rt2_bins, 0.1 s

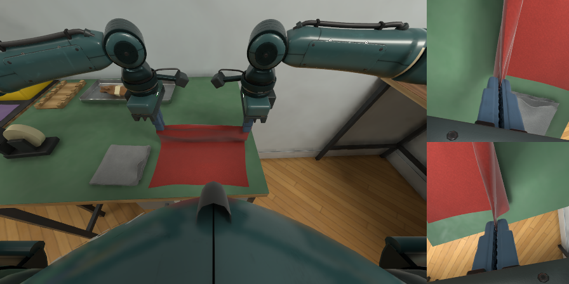R 417 -94 927, 7 -1 -100, 100 -2 7, 2. L 423 152 927, 8 0 -100, -100 3 -8, 2. Base. Head 0 50. Camera 106 0 1229, 64 0 -77, 0 -100 0

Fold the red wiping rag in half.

0 122 129 125 128 127 127 255 122 128 125 128 127 127 255 128 128 128 128 128
